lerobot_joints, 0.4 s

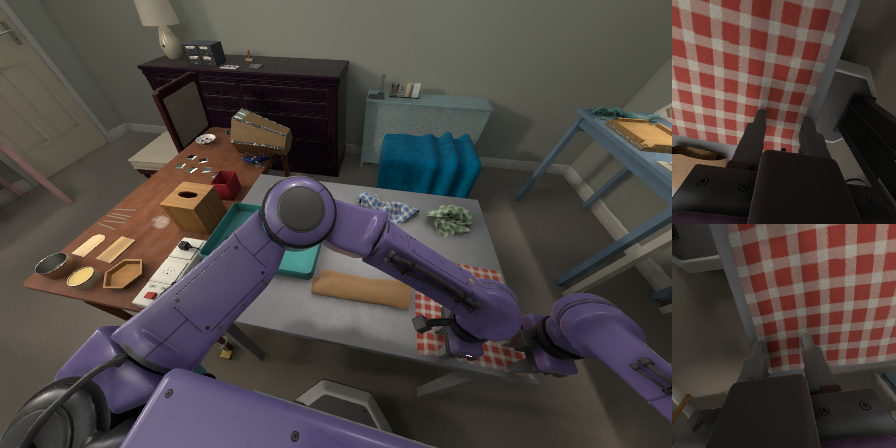R joints 140 105 31 139 -69 -112 -17, 326 -339 22, 0 0 -100, 100 6 0, 40. L joints 109 -21 67 84 -46 -75 30, 318 -189 22, 0 0 -100, -100 -6 0, 40. Torso joints 636. Base. Camera 126 18 590, 64 15 -75, 23 -97 0
{"right_j1.pos": 139.7, "right_j2.pos": 105.0, "right_j3.pos": 30.7, "right_j4.pos": 138.6, "right_j5.pos": -69.0, "right_j6.pos": -111.9, "right_j7.pos": -17.1, "right_grip.pos": 42, "left_j1.pos": 109.0, "left_j2.pos": -20.7, "left_j3.pos": 67.2, "left_j4.pos": 84.0, "left_j5.pos": -45.7, "left_j6.pos": -75.5, "left_j7.pos": 30.1, "left_grip.pos": 42, "t1.pos": 636.3, "forward.pos": 0.0, "left.pos": 0.0, "turn_left.pos": 0.0}

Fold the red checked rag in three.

{"right_j1.pos": 139.8, "right_j2.pos": 104.6, "right_j3.pos": 29.1, "right_j4.pos": 138.1, "right_j5.pos": -70.9, "right_j6.pos": -110.0, "right_j7.pos": -18.1, "right_grip.pos": 42, "left_j1.pos": 107.6, "left_j2.pos": -20.8, "left_j3.pos": 66.9, "left_j4.pos": 83.5, "left_j5.pos": -47.0, "left_j6.pos": -75.4, "left_j7.pos": 30.3, "left_grip.pos": 42, "t1.pos": 635.6, "forward.pos": 0.1, "left.pos": 0.0, "turn_left.pos": 0.0}
